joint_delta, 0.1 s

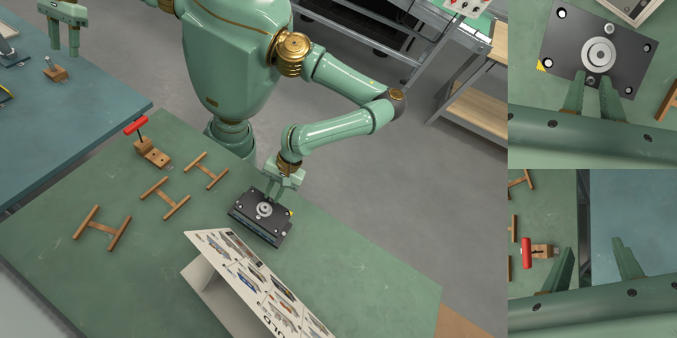R joints 102 64 -65 123 -132 116 9, 465 -272 311, 46 8 -88, 18 -98 0, 51. L joints 75 93 -75 130 -131 83 23, 393 416 122, 32 4 -95, 12 -99 0, 20. Torso joints 322. Base. Camera 772 482 798, -52 -20 -83, -54 83 14

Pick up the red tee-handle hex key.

R499500500499500499499500 L518444533519482594513504 B500500500
